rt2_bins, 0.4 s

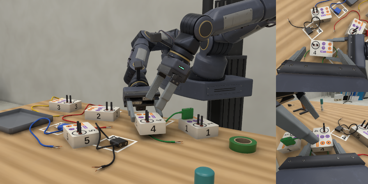R 493 481 39, 17 89 -42, 98 -19 0, 70. L 483 519 96, 49 -10 -87, -19 -98 0, 110. Camera 785 1186 263, -35 -92 -20, -94 35 0

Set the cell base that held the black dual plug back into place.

0 128 128 128 128 128 128 121 136 126 97 129 128 128 10
